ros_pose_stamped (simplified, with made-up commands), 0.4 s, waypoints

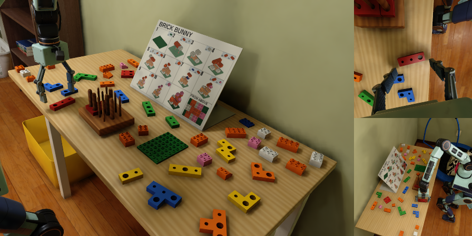R 320 383 45, -1 0 -100, -94 -35 1, 102. Base. Camera 119 -584 539, 52 67 -53, 81 -58 7
pose: {position: {x: 0.3199, y: 0.3830, z: 0.0454}, orientation: {x: 0.820, y: -0.572, z: -0.003, w: 0.004}}
gripper: {position: 0.1025}
base: {forward: 0.0000, left: 0.0000, turn_left: 0.000}

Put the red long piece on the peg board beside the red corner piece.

pose: {position: {x: 0.3203, y: 0.3825, z: 0.0252}, orientation: {x: 0.820, y: -0.573, z: -0.004, w: 0.001}}
gripper: {position: 0.0951}
